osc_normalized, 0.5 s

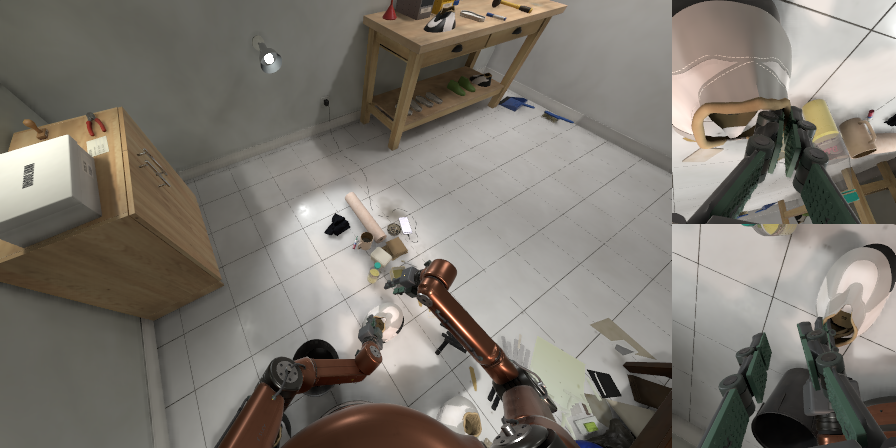R 582 -317 386, 22 26 -94, -64 -69 -34, 32. L 528 -242 134, 54 -37 -76, 83 39 40, 4. Head -17 57. Camera 395 -21 1280, 51 -16 -84, -30 -95 0

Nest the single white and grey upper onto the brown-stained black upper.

[0.000, 0.000, 0.000, 0.000, 0.000, 0.000, 0.54, -0.003, 0.000, -0.024, 0.000, 0.000, 0.000, 0.99, 0.000, 0.000]
